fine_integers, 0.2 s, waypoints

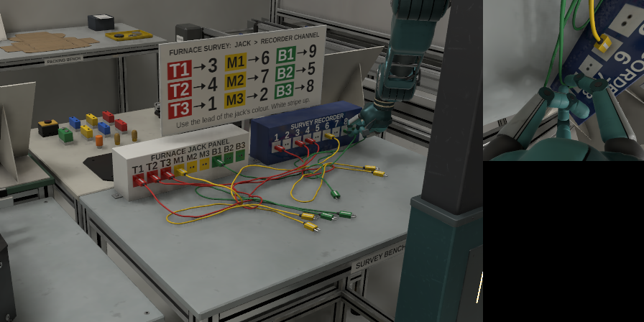R 542 -340 55, 68 1 -73, 73 1 68, 20, tips 0 29 106, 10 6 150, -13 7 153. Base. Camera -776 1016 730, 76 -53 -39, -56 -83 3
54205,-33987,5526,17729,17956,7171,2012,0,2939,10618,955,551,15032,-1270,733,15307,0,0,0

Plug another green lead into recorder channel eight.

54623,-34055,5928,17626,17889,7201,2481,0,2939,10617,1880,1066,15540,-926,566,15218,12,0,5
